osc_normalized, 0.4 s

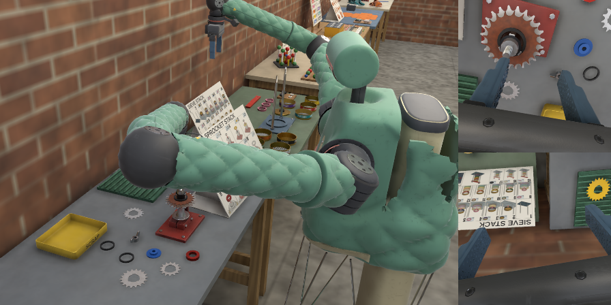R 609 -592 1260, 0 0 -100, 0 100 0, 110. L 576 92 1026, 0 1 -100, 17 99 1, 57. Base. Camera 189 1299 1738, 16 -88 -44, -98 -20 4

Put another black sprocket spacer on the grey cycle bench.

[0.002, 0.004, 0.001, 0.000, 0.000, 0.000, -1.00, -0.036, -0.185, -0.355, 0.000, 0.003, 0.000, -0.03, 0.000, 0.000, 0.000]
